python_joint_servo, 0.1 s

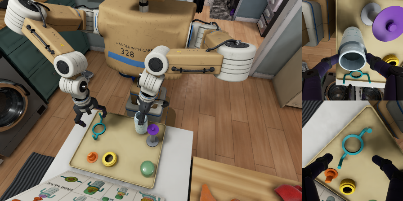R joints 122 9 -126 100 -55 24 43, 398 -144 98, 0 0 -100, -71 70 0, 76, tips 0 -47 146, 0 46 147. L joints 112 14 -98 109 -69 14 18, 350 65 134, 3 -19 -98, 98 17 0, 44, tips 0 31 146, 0 -31 147. Torso joints 444. Base. Camera 687 187 722, -59 -13 -80, -23 97 1
right.servo_j([2.138, 0.162, -2.196, 1.742, -0.964, 0.425, 0.752])
right.gripper.move(0.076)
right.move_thumb(0.000, -0.047, 0.146)
right.move_index(0.000, 0.046, 0.147)
left.servo_j([1.963, 0.249, -1.708, 1.910, -1.211, 0.251, 0.322])
left.gripper.move(0.044)
left.move_thumb(0.000, 0.031, 0.146)
left.move_index(0.000, -0.031, 0.147)
torso.move(0.444)
base.move(0.000, 0.000, 0.000)

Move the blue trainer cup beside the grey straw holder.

right.move_thumb(0.000, -0.046, 0.146)
left.servo_j([1.963, 0.247, -1.708, 1.908, -1.211, 0.251, 0.321])
left.gripper.move(0.030)
left.move_thumb(0.000, 0.018, 0.143)
left.move_index(0.000, -0.013, 0.143)
